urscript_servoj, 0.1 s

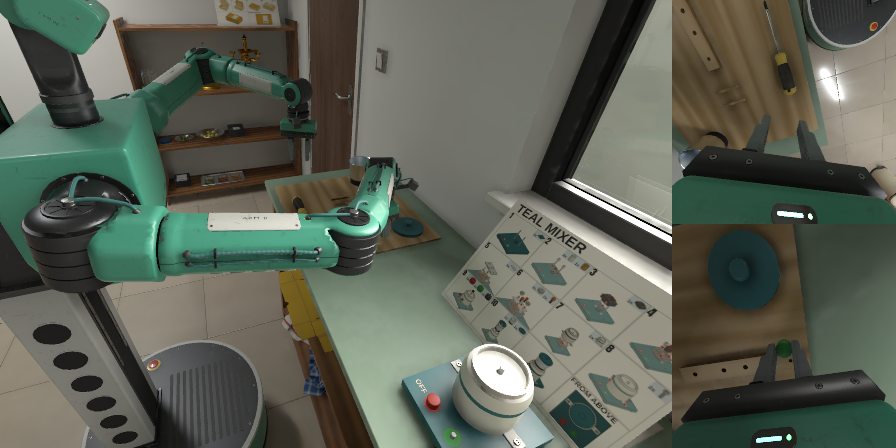R joints 83 11 -91 67 77 -80 57, 720 -8 53, 15 0 -99, 0 -100 0, 22. L joints 115 56 -113 109 102 -84 -68, 547 303 189, 0 1 -100, -88 48 0, 40. Torso joints 603. Base. Camera 275 -729 647, 30 76 -57, 94 -35 3
servoj([1.4455, 0.1921, -1.5817, 1.1721, 1.3409, -1.4000, 0.9994]) # right
rq_move(203) # right
servoj([1.9995, 0.9757, -1.9646, 1.9101, 1.7742, -1.4673, -1.1950]) # left
rq_move(162) # left
set_torso([0.603])
set_base([0.000, 0.000, 0.0000])

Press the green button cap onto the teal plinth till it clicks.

servoj([1.4479, 0.1945, -1.5797, 1.1752, 1.3426, -1.4044, 0.9990]) # right
rq_move(222) # right
set_base([0.000, 0.000, -0.0001])
